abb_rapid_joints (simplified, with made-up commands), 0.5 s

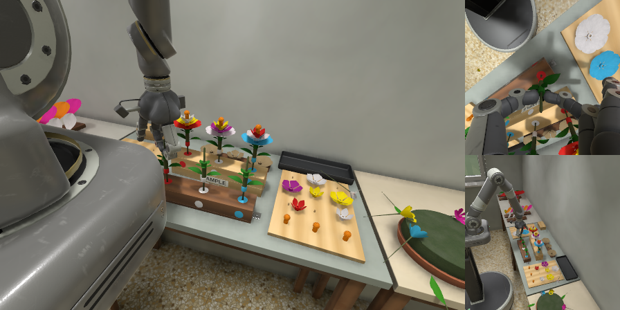R joints -1 29 15 130 -28 25 -24, 455 97 142, 3 -1 -100, 61 79 1, 7, tips 0 -18 158, 30 115 165, 0 12 160, -30 113 166. Torso joints 840. Base. Camera -23 -204 451, 85 19 -49, 27 -96 8
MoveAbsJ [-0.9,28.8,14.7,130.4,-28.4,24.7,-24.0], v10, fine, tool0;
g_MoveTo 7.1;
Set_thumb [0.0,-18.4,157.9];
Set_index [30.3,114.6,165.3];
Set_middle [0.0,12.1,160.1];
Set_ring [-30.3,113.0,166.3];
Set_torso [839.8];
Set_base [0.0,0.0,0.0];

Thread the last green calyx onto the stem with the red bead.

g_MoveTo 17.2;
Set_thumb [0.0,-24.2,158.1];
Set_index [30.3,116.4,163.9];
Set_middle [0.0,19.4,160.2];
Set_ring [-30.3,115.4,164.3];
